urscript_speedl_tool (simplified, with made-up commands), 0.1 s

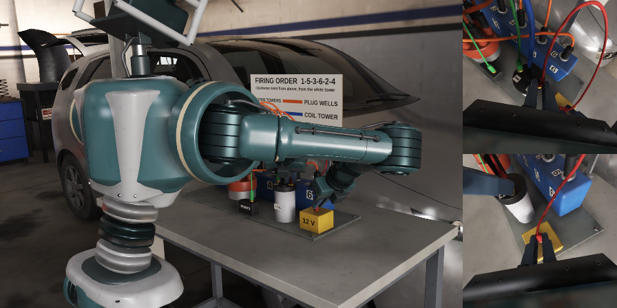R 225 425 1220, -28 71 64, 91 0 40, 10. L 157 365 1281, 21 72 66, 95 1 -32, 10. Base. Camera 1330, -1 22 98, 100 5 0

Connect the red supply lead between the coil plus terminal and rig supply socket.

right: speedl(in_tool([0.007, -0.003, 0.007, 0.00, 0.00, 0.00]), a=5)
right: rq_move(196)
left: speedl(in_tool([0.000, 0.001, 0.000, 0.06, 0.00, -0.06]), a=5)
left: rq_move(195)
set_base([0.000, 0.000, 0.00])
